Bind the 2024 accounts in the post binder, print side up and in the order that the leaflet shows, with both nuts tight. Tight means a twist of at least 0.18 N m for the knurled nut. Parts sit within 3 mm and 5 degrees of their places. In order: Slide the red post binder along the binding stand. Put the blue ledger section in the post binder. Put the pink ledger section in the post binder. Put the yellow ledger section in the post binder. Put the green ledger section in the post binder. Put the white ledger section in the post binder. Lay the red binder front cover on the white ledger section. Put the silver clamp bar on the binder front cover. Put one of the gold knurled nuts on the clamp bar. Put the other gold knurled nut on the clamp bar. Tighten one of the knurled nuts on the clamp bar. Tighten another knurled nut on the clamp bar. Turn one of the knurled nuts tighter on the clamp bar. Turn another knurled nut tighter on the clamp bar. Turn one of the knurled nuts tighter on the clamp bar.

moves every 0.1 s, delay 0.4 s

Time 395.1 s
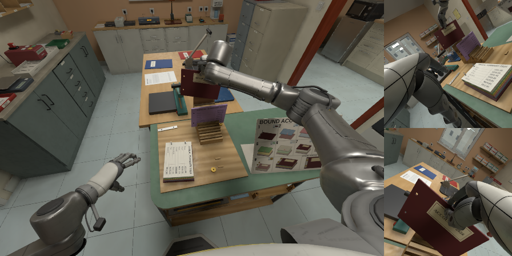C548 R514594426487596523495476597000t521562625i527576638m507572638r489574631e593572338 L442635314517589542468545417104t509510633i525388635m506387635r489387631e359598214 E490548

R495517464484515515500
R496524464483514515500
R497530463483514514500e507530486
R499536462484514514500
R499540462484514515500
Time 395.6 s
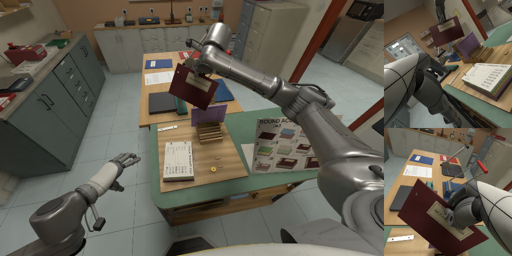C548 R507589409464593502522506597000t521563625i527576638m507572638r489574631e591574338 L442635314517589542468545417104t509510633i525388635m506387635r489387631e359598215 E490548

R500544462483514515500
R500546462483514515500
R500547462484514515500
R499548462484514515500
R500549464484514514500e507541457
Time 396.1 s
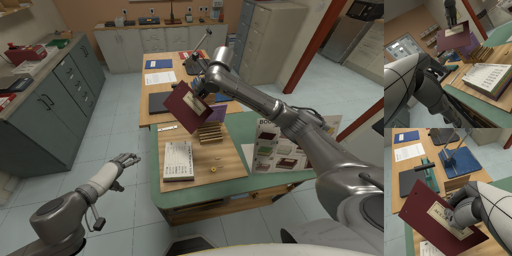C548 R504605389439579490540541582000t521563625i527576638m507572638r489573631e594592330 L442635314517589542468545417104t509510633i525388635m506387635r489387631e359598215 E490548

R499549464484513514500e505539454
R498548465485513515500e503538451
R496546467485514515500e499535450
R495544469484514514500
R495537473486513513500
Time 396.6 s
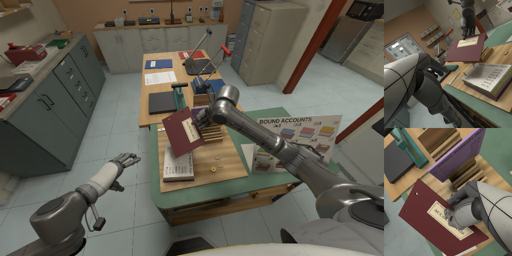C548 R502629370418556489542573554000t521563625i527576638m507572638r489573631e598615310 L442635314517589542468545417104t509510633i525388635m506387635r489387631e359598215 E490548

R497522483491508509500
hold
R501500499
hold
hold
